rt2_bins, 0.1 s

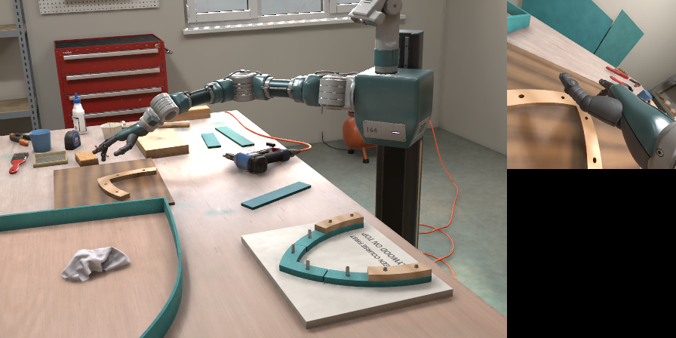R 472 -722 74, 16 -15 -98, 50 -84 21, 54, tips 103 57 72, 25 140 101, 6 113 126, -16 139 103, -37 122 87. Base. Camera 1848 657 684, -80 -51 -32, -53 85 -4

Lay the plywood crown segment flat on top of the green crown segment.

0 137 119 135 137 130 124 105 129 128 128 128 128 128 128 128 128 128 128 128 128 128 128 128 128 128
